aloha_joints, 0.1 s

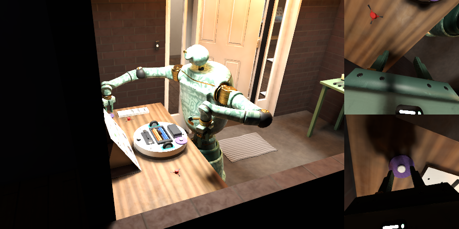R joints 85 61 -86 61 -120 93 49, 544 -524 42, 0 0 -100, -97 -25 0, 44. L joints 108 81 -92 134 133 -114 15, 360 335 179, 0 0 -100, -97 -25 0, 68. Torso joints 259. Base. Camera 1245 1179 1022, -54 -69 -49, -80 60 3
[1.891, 1.422, -1.598, 2.340, 2.317, -1.998, 0.264, 0.62, 1.485, 1.056, -1.496, 1.071, -2.092, 1.619, 0.847, 0.40, 0.259, 0.000, 0.000, 0.000]

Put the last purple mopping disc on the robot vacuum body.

[1.890, 1.421, -1.598, 2.339, 2.317, -1.998, 0.264, 0.62, 1.481, 1.055, -1.494, 1.068, -2.092, 1.612, 0.849, 0.40, 0.259, 0.000, 0.000, 0.000]
